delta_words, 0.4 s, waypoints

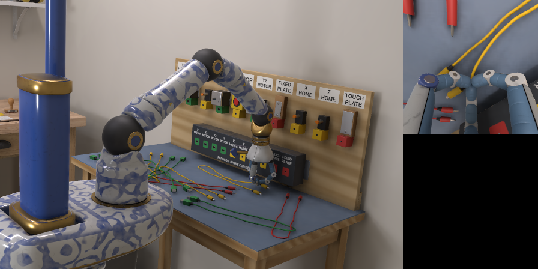R 239 561 1713, 5 100 4, 54 -6 84, 2, tips 0 -8 133, 9 5 132, -7 5 133. Base. Camera 582, 2 23 97, 100 -7 0

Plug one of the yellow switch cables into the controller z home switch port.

R left 18 up 33 near 15 tipaway 0 close 2t500503499i497499498m506495496 B500500500
